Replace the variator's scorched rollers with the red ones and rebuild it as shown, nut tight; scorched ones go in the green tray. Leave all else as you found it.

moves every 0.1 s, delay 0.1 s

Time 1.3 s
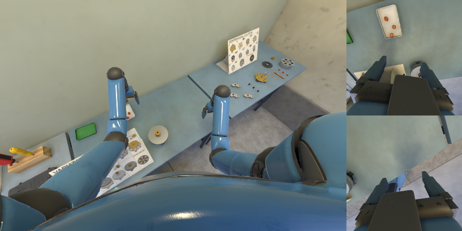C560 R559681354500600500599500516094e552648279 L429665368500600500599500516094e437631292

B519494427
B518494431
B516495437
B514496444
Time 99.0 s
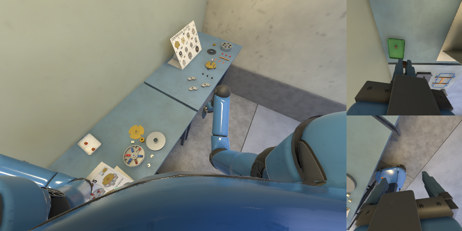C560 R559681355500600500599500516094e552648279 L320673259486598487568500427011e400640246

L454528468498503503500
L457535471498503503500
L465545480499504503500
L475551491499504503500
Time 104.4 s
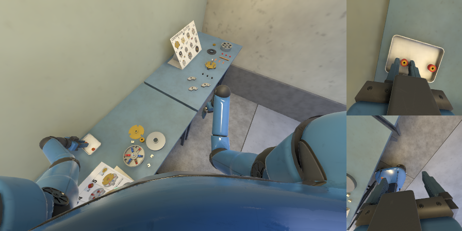C560 R559681355500600500599500516094e551648279 L342721321517594530586500449028e393631266

hold
hold
hold
hold
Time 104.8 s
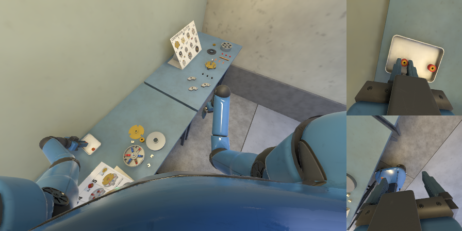C560 R559681355500600500599500516094e552648279 L342720321517594530586500449018e393631265

hold
L500496500
L500492500
L501487500
L502483501499501500500
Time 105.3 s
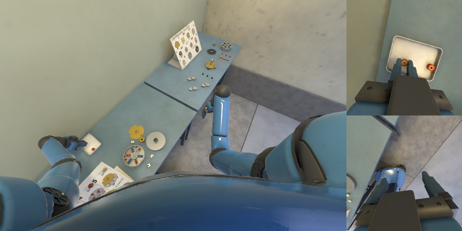C560 R559681355500600500599500516094e552648279 L342717321517594530586500449018e395633264

L506484506496505502500
L513489512492510505500
L523493520486516511500
L530494526482521515500
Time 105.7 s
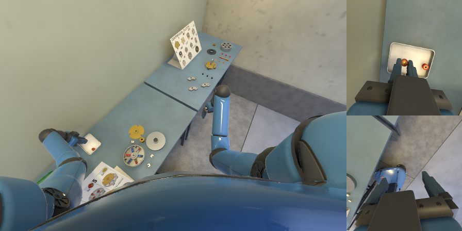C560 R559681355500600500599500516094e552648279 L346712325514597519580500440018e399634267

L534496528482524518500
L536498526484524519500
L537500522486524521500
L537501520488524522500
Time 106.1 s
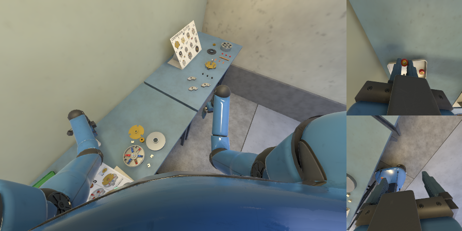C560 R559681354500600500599500516094e551648279 L361711336488599493553500415018e411636275

L538503518490524523500
L539504517492524524500
L541505515495525525500
L541505512497525525500
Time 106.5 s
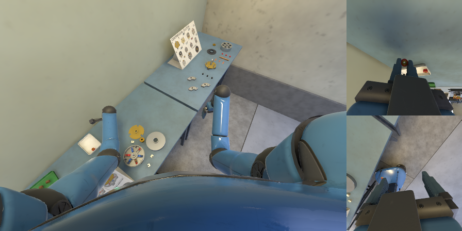C560 R559681355500600500599500516094e551648279 L381713345445583493513500401018e432642275

L542507509500524525500
L541509507502523524500
L533510505503519519500
L522509503503513513500
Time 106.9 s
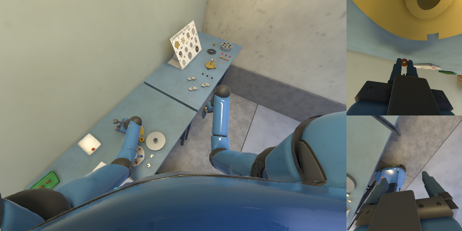C560 R559681355500600500599500516094e551648279 L396716348423562514482500402018e441646268

L511509501501506507500
L503507501
L499504501
L499503500500500499511
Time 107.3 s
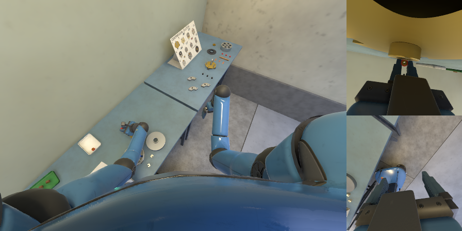C560 R559681354500600500599500516094e552648279 L401719349419554522474500403018e444646268

hold
hold
hold
hold
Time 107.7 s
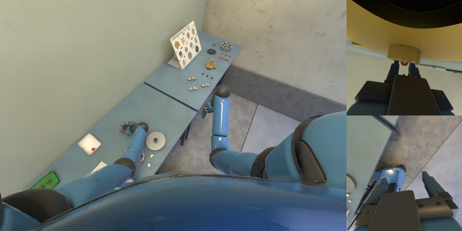C560 R559681355500600500599500516094e551648279 L401720349419555522474500403029e444646268

hold
hold
hold
L500496499
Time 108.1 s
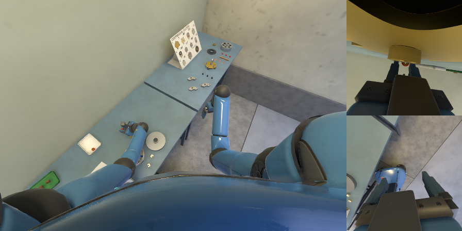C560 R559681354500600500599500516094e551648279 L401720349419555522474500403029e444646268

L500492499
L500487500
L500484500500499500496
L500488500499493496500
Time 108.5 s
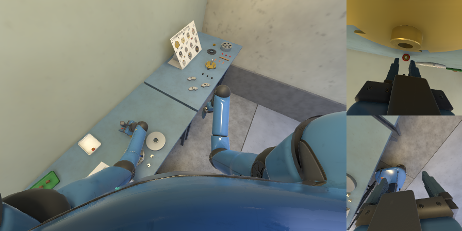C560 R559681355500600500599500516094e551648279 L401714349419555521475500403029e444647265

L500495500499486491500
L500499501499477485500
L501501501499469480500
L501501502502466478500
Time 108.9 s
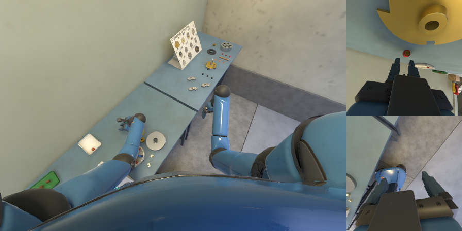C560 R559681355500600500599500516094e551648279 L401713349430571495508501400025e442641278

L501501501505465478500
L501500499508465479500
L502499499510465480500
L502500499513466482500
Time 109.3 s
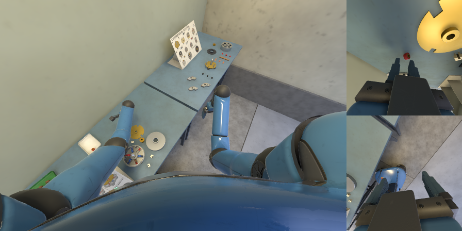C560 R559681354500600500599500516094e551648279 L402714349465590476558501418025e434634288

L501500501515466484500
L501502500517466486500
L501501501518467488500
L501501499515474492500
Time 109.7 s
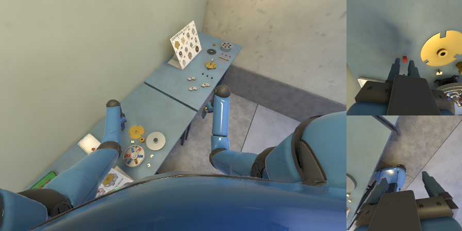C560 R559681354500600500599500516094e552648279 L402714349495599490591500458025e428638281

L500500500511482496500
L500501500506491498500
hold
hold
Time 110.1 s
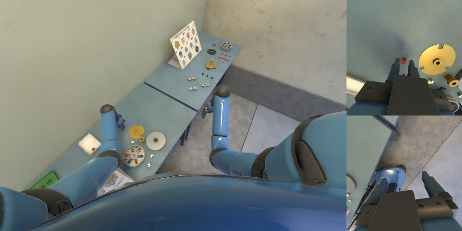C560 R559681355500600500599500516094e551648279 L402715350500600501597500474025e428641276

hold
hold
hold
L500505498
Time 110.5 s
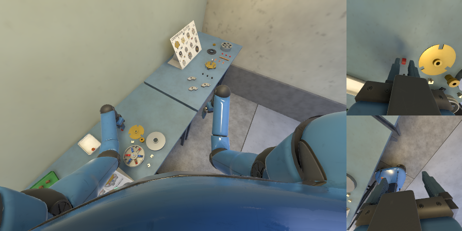C560 R559681355500600500599500516094e552648279 L402715350500600500597500474025e428641275

L500510498
L500510498
L499507500
L499505500
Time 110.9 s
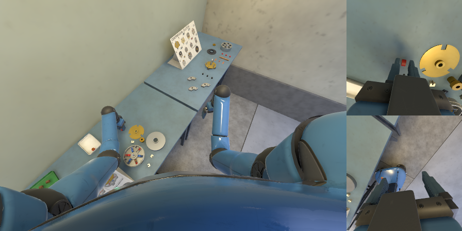C560 R559681355500600500599500516094e551648279 L402718349500600500596500474025e428641276

L500503500
hold
hold
L500499500500500500475
hold
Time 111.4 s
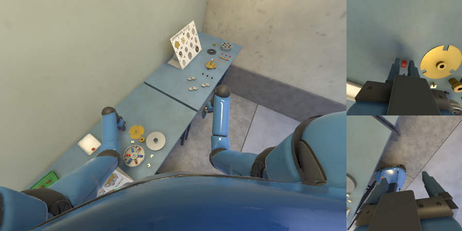C560 R559681355500600500599500516094e551648279 L402720349500600500596500474025e428641276

hold
L500500500
hold
hold
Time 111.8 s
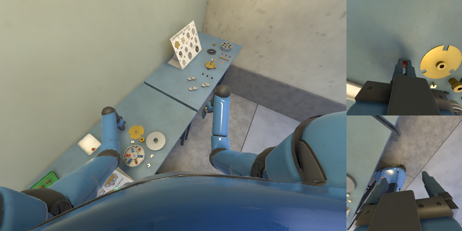C560 R559681355500600500599500516094e551648279 L402720349500600500596500474011e428641276

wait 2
L500495500
L502490499
L509486495500501500500
L519483489500503500500
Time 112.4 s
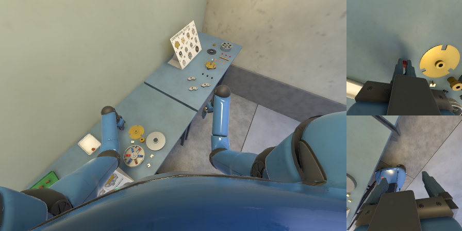C560 R559681354500600500599500516094e552648279 L402717349500600500596500474011e428641275

L532479481500506500500
L541476473499508500500
L542477466499509500500
L541478462500509499500
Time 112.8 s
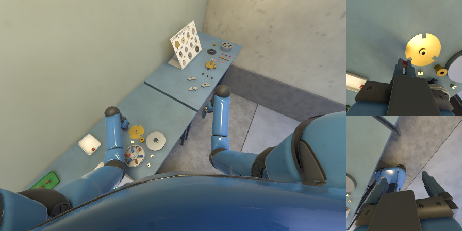C560 R559681355500600500599500516094e551648279 L417707339499600500593501465011e437648259

L538480459500509499500
L534483456499510500500
L529490452499510500500
L525498452499509499500
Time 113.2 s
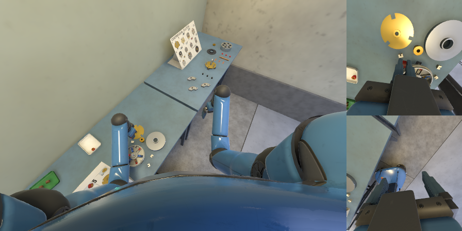C560 R559681355500600500599500516094e551648279 L431699324499600501588501453011e441651244

L518505461499507499500
L511509473500505500500
L505514486
L501517496
